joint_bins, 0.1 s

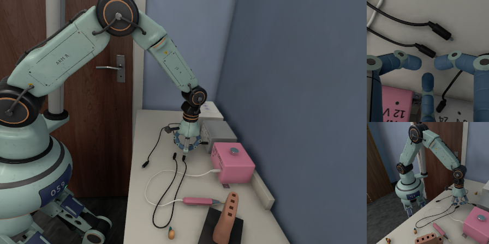R joints -29 32 97 -8 41 -62, 433 254 41, 1 0 -100, -11 99 0, 20, tips 0 -18 132, 16 9 133, -16 9 133. Torso joints 207. Base. Camera 499 -450 554, -11 87 -47, 97 19 12

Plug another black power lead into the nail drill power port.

128 128 128 128 128 128 36 128 128 128 128 128 128 128 128 128 128 128 128 128
